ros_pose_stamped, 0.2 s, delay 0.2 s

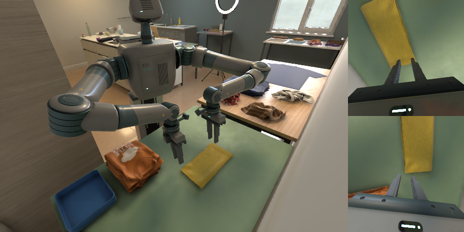R 490 -84 87, 17 6 -98, 99 0 17, 36. L 473 152 86, 12 4 -99, -99 -3 -12, 36. Base. Camera 936 -346 699, -72 40 -57, 51 86 -4
right_pose: {position: {x: 0.4897, y: -0.0836, z: 0.0875}, orientation: {x: 0.702, y: 0.706, z: 0.080, w: 0.040}}
right_gripper: {position: 0.0358}
left_pose: {position: {x: 0.4730, y: 0.1516, z: 0.0864}, orientation: {x: -0.716, y: 0.695, z: -0.029, w: 0.055}}
left_gripper: {position: 0.0358}
base: {forward: 0.0000, left: 0.0000, turn_left: 0.000}

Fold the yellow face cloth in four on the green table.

right_pose: {position: {x: 0.4940, y: -0.0912, z: 0.0996}, orientation: {x: 0.788, y: 0.610, z: 0.078, w: 0.006}}
left_pose: {position: {x: 0.5149, y: 0.1275, z: 0.0987}, orientation: {x: -0.630, y: 0.776, z: 0.006, w: 0.024}}
base: {forward: 0.0000, left: -0.0001, turn_left: 0.000}
